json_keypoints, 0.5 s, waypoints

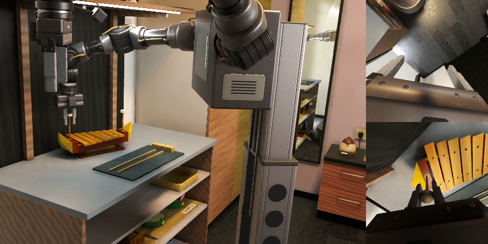R 608 -481 158, 0 0 -100, -88 -48 0, 25. L 497 393 467, 0 0 -100, 0 100 0, 110. Base. Camera 350 1194 588, -14 -96 -24, -99 13 5
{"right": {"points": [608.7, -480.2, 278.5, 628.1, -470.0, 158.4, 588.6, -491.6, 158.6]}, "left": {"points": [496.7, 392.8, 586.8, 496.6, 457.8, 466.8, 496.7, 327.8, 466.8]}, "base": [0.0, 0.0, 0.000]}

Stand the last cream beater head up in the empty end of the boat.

{"right": {"points": [604.9, -479.9, 264.7, 614.7, -475.7, 144.7, 597.1, -485.3, 144.6]}, "left": {"points": [496.7, 392.7, 586.9, 496.5, 457.7, 466.9, 496.7, 327.7, 466.8]}, "base": [-0.1, 0.0, 0.000]}
